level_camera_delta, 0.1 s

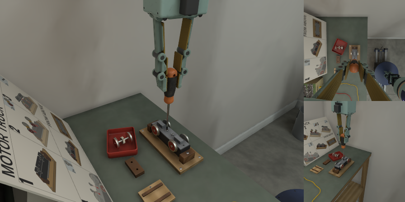R 47 247 493, -2 100 2, 89 1 46, 32. Camera 477, 0 54 84, 100 0 0

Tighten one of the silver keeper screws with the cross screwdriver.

R501504499500541500468
